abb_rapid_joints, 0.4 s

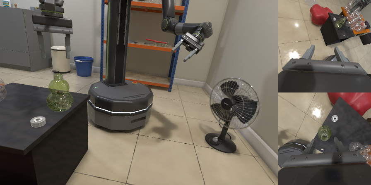R joints -3 46 84 46 -80 2, 381 -528 225, 5 0 -100, -12 -99 0, 64. L joints 20 -4 71 48 -87 -55, 497 5 253, -4 -78 -63, -85 -30 43, 68. Torso joints 587. Camera 985 -634 326, -72 60 -36, 60 79 11
T_ROB_R: MoveAbsJ [-2.8,46.0,84.1,46.4,-80.2,2.0], vmax, fine, tool0;
T_ROB_R: g_MoveTo 64.4;
T_ROB_L: MoveAbsJ [19.5,-4.4,71.1,47.9,-87.4,-55.0], vmax, fine, tool0;
T_ROB_L: g_MoveTo 68.3;
Set_torso [586.7];

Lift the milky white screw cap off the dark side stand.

T_ROB_R: MoveAbsJ [10.0,45.7,58.4,47.5,-72.8,-11.1], vmax, fine, tool0;
T_ROB_R: g_MoveTo 64.8;
T_ROB_L: MoveAbsJ [27.1,-8.7,46.5,76.1,-68.8,-93.3], vmax, fine, tool0;
